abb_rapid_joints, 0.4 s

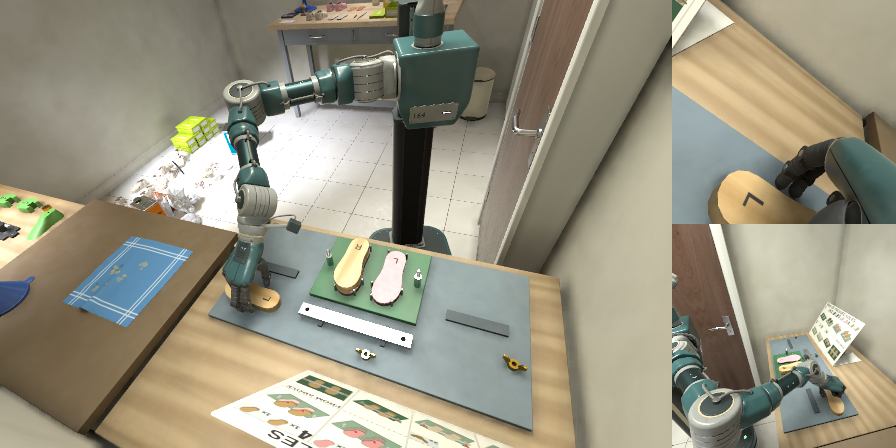R joints 101 77 -117 94 56 -46 58, 570 -463 34, 6 -3 -100, 92 -39 6, 60, tips 15 9 124, 23 84 126, 7 85 125, -10 40 66, -21 39 60. Torso joints 604. Base. Camera 976 -195 647, -71 -10 -70, -2 99 -12
MoveAbsJ [101.1,76.9,-117.1,93.8,55.9,-45.7,57.8], vmax, fine, tool0;
g_MoveTo 60.1;
Set_thumb [14.8,9.4,124.4];
Set_index [23.4,84.1,125.5];
Set_middle [6.8,84.8,125.0];
Set_ring [-9.9,40.2,66.4];
Set_little [-21.1,39.0,59.7];
Set_torso [604.5];
Set_base [0.0,0.0,0.0];

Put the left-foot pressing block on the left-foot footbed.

MoveAbsJ [100.1,76.5,-117.2,93.4,55.2,-44.9,58.7], vmax, fine, tool0;
g_MoveTo 53.9;
Set_thumb [14.8,14.3,124.3];
Set_index [23.4,79.5,125.5];
Set_middle [6.8,79.8,125.0];
Set_ring [-9.9,40.3,66.0];
Set_little [-20.9,38.9,59.7];
Set_base [0.1,0.0,0.0];
